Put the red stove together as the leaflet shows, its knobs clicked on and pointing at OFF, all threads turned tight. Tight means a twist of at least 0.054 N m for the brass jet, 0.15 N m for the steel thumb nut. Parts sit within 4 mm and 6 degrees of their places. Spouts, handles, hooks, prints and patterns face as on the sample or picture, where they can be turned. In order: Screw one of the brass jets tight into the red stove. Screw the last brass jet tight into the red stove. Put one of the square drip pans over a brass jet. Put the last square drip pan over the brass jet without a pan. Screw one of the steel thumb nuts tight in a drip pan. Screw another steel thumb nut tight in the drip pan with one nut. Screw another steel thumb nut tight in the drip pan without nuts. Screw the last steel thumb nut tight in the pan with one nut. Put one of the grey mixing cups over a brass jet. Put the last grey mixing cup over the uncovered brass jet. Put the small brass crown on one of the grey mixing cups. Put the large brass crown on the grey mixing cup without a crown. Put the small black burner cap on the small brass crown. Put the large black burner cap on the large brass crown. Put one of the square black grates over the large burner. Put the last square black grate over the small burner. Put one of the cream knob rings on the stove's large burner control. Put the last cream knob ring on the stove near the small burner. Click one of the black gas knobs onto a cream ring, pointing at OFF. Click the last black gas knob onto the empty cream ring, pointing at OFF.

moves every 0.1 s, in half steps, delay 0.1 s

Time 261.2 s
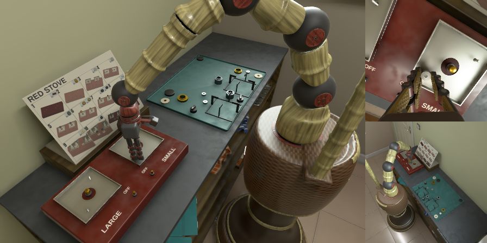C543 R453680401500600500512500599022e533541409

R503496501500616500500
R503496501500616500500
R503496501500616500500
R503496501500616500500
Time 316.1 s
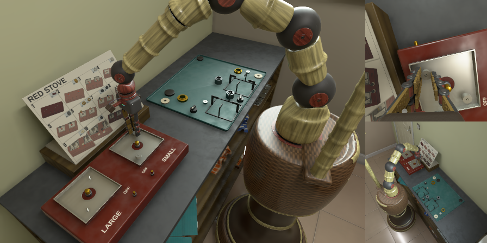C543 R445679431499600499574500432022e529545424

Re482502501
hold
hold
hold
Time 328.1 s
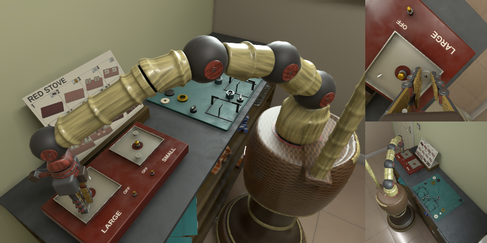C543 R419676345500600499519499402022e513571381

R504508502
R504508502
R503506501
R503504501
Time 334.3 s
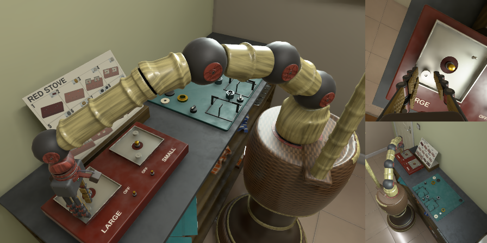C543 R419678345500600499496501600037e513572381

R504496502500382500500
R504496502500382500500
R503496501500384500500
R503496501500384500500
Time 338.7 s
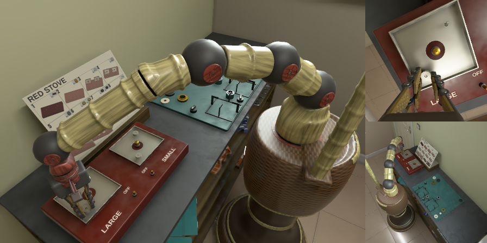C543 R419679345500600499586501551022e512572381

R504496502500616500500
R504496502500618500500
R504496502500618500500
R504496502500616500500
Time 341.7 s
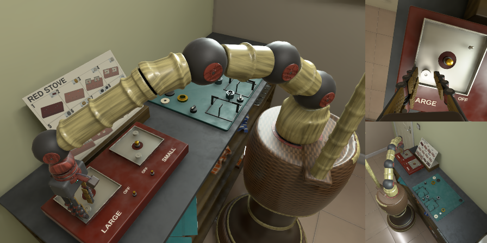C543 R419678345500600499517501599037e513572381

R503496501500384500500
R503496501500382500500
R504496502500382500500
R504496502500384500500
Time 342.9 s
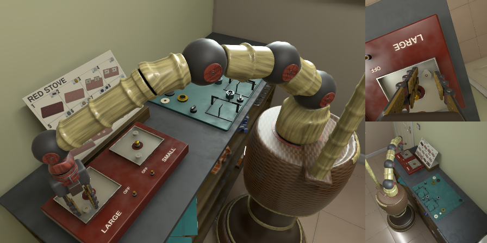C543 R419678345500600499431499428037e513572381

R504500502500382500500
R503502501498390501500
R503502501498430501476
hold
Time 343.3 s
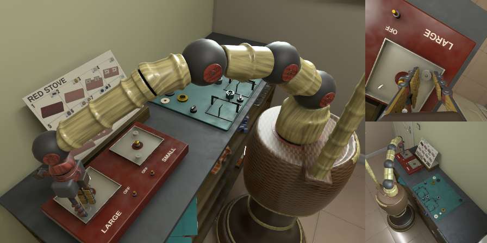C543 R419679345500600499508499400032e513572381

hold
hold
hold
hold
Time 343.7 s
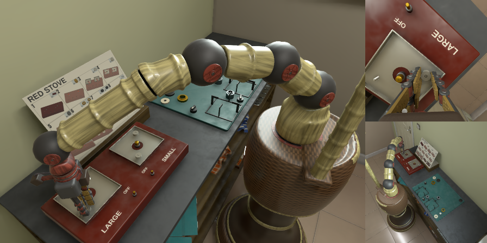C543 R419679345499600499519499402023e513572381

hold
R504494502500508500500
R504494502500546500500
R504494502500590500500
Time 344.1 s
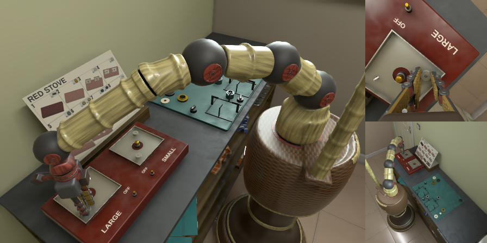C543 R419679345499600499517499401022e513572381

R504494502500612500500
R504494502500616500500
R504494502500616500500
R504496502500616500500
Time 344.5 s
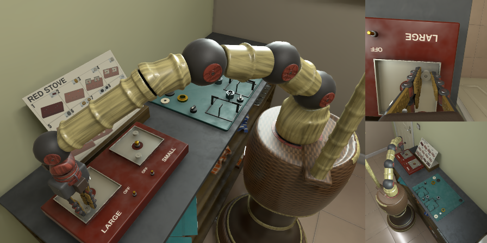C543 R419679345499600499447499415022e513572381

R504494502500616500500
R504494502500618500500
R505494501500618500500
R505494501500616500500
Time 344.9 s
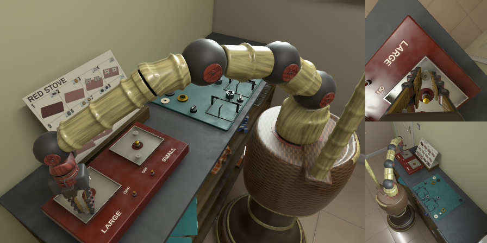C543 R419679345499600499401499484022e513572381

R505494501500616500500
R505496501500616500500
R505494501500616500500
R505494501500618500500
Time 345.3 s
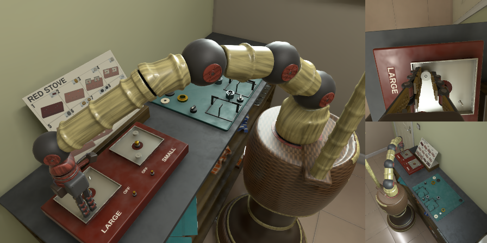C543 R419680345499600500423500564022e513572381

R505494501500618500500
R505494501500616500500
R505494501500616500500
R505496501500616500500
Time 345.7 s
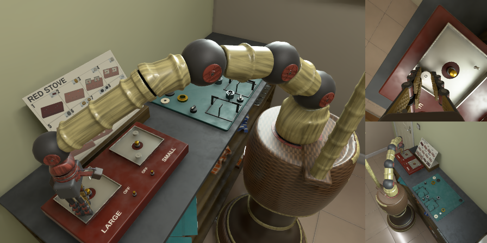C543 R419680345499600500497500600022e513572381

R505494501500616500500
R505494501500616500500
R505494501500618500500
R504494500500618500500
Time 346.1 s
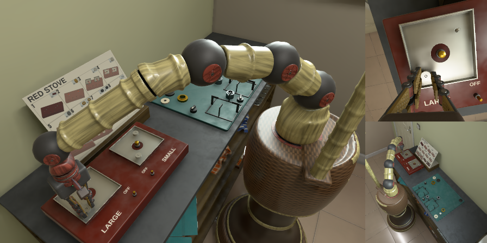C543 R419680345500600499573501568022e513572381

R503494501500616500500
R503494501500616500500
R504494502500616500500
R504494502500618500500
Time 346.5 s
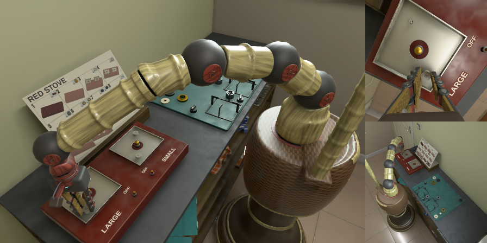C543 R419680345500600499600500490022e512572381

R504494502500618500500
R504494502500608500500
R504494502500568500500
R504494502500526500500
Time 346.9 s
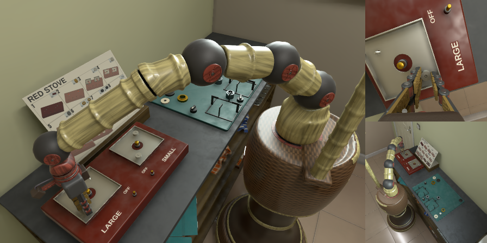C543 R419680345500600499560499420022e513572381

hold
hold
R504494502500500500510
R504494502500500500509
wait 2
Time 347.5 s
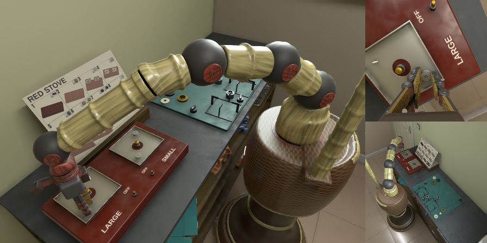C543 R419680345499600499550499413022e513572381

hold
hold
hold
hold
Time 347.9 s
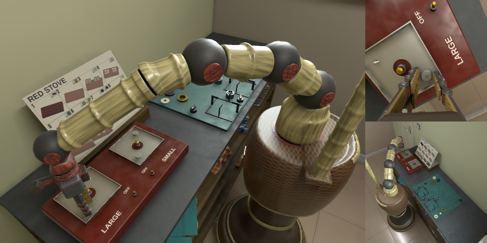C543 R419679345500600499550499413031e513572381

R503496501500492500506
R503492501500454500500
R504488502500410500500
R505488501500388500500
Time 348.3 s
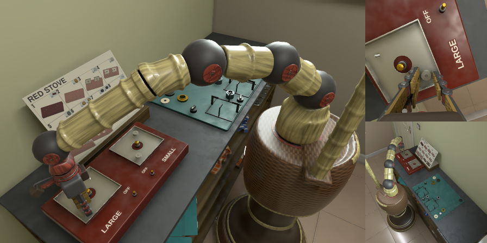C543 R419679345500600499568500427031e512572381

R505492501500384500500
R503496501500384500500
R503496501500384500500
R504496502498384501500
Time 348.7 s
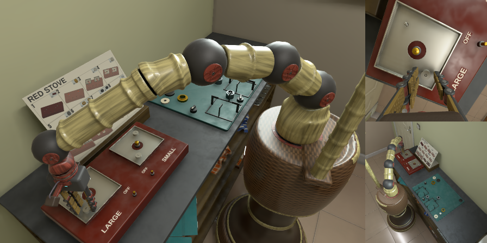C543 R419678345500600500600500502037e513572381

R504494502498384501500
R504494502500384500500
R503496501500382500500
R503498501500382500500
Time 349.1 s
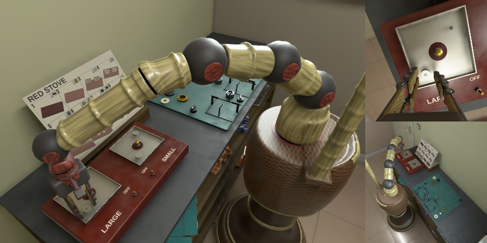C543 R419678345500600499564501576037e513572381

R504496502500384500500
R504494502500384500500
R504494502500384500500
R504496502500384500500
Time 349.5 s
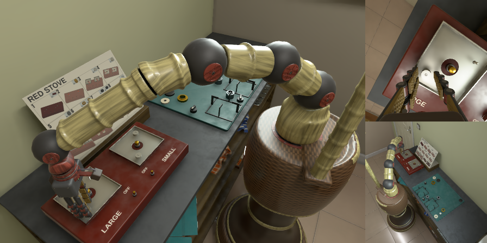C543 R419678345500600499485501599037e513572381

R503496501500384500500
R503496501500384500500
R503496501498384501500
R504496502498384501500
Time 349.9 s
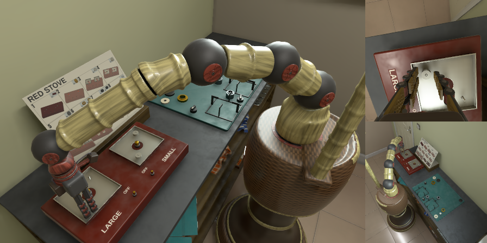C543 R419678345500600499416500554037e513572381

R504496502500384500500
R504496502501382502500
R503496501500382500500
R503494501500384500500
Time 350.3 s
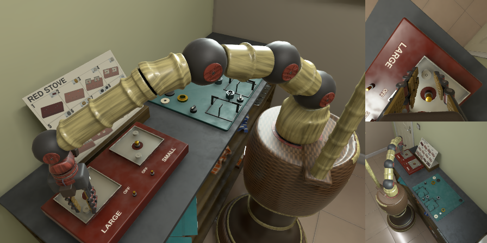C543 R419678345499600499404499472037e513572381

R503496501500384500494
R504496502500384500500
R504496502500384500500
R504498502498384501500
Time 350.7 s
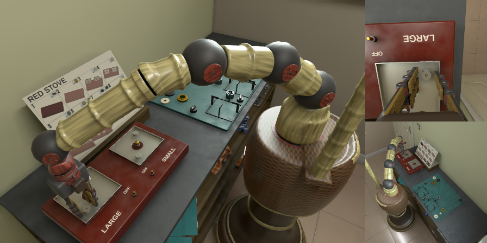C543 R419678345500600500457500410037e513572381

R504502502498392501500
R504502502500430500480
hold
R504496500500496500500
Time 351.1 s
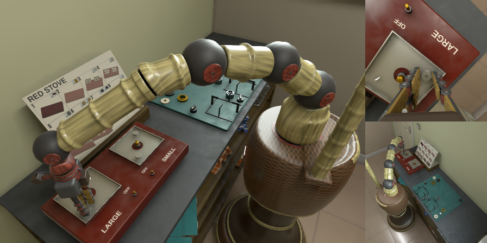C543 R419679345500600499519500402025e512572381

R504496502
hold
hold
hold
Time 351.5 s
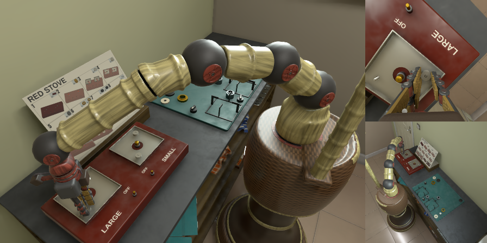C543 R419679345500600499519499402022e512572381

R504496502500508500500
R504496502500546500500
R504496502500586500500
R504496502500608500500
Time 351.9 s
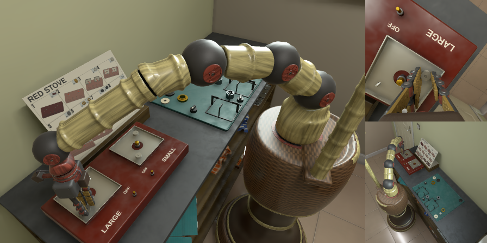C543 R419679345500600499497499400022e512572381

R504496502500612500500
R504496502500612500500
R505496504500614500500
R505496501500614500500
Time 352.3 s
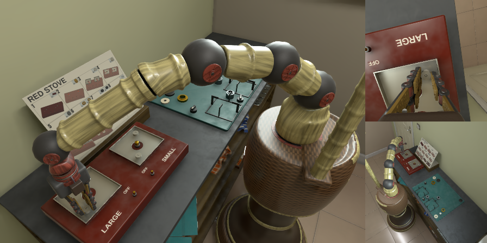C543 R419679345499600499426499433022e512572381

R505496501500614500500
R504496500500616500500
R504496500500618500500
R505496501499616498500
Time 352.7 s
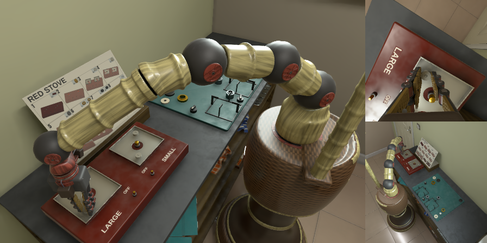C543 R419679345499600499400499508022e513572381

R505496501499614498500
R504496500500614500500
R503496501500616500500
R505496501500614500500
